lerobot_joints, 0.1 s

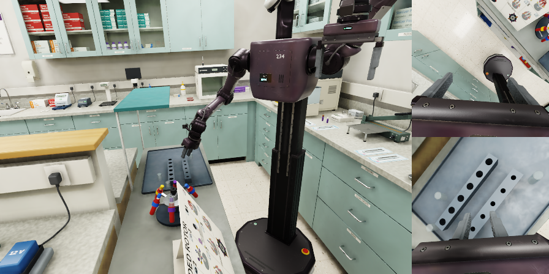R joints -26 37 -1 110 -22 -76 125, 355 -405 120, 17 -42 -89, -98 -13 -13, 37. L joints -8 144 20 100 -84 54 117, 421 353 608, 0 0 -100, 0 -100 0, 110. Torso joints 942. Base. Camera 1098 518 684, -66 -66 -36, -70 72 -5
{"right_j1.pos": -25.9, "right_j2.pos": 37.1, "right_j3.pos": -0.8, "right_j4.pos": 110.2, "right_j5.pos": -22.3, "right_j6.pos": -75.8, "right_j7.pos": 125.5, "right_grip.pos": 34, "left_j1.pos": -7.5, "left_j2.pos": 144.2, "left_j3.pos": 19.8, "left_j4.pos": 99.9, "left_j5.pos": -83.6, "left_j6.pos": 53.6, "left_j7.pos": 117.0, "left_grip.pos": 100, "t1.pos": 941.8, "forward.pos": 0.0, "left.pos": 0.0, "turn_left.pos": 0.0}

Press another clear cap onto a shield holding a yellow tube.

{"right_j1.pos": -31.6, "right_j2.pos": 37.9, "right_j3.pos": 2.4, "right_j4.pos": 109.9, "right_j5.pos": -19.3, "right_j6.pos": -77.0, "right_j7.pos": 127.1, "right_grip.pos": 34, "left_j1.pos": -7.5, "left_j2.pos": 144.2, "left_j3.pos": 19.8, "left_j4.pos": 99.9, "left_j5.pos": -83.6, "left_j6.pos": 53.6, "left_j7.pos": 117.0, "left_grip.pos": 100, "t1.pos": 941.7, "forward.pos": 0.1, "left.pos": 0.0, "turn_left.pos": 0.0}
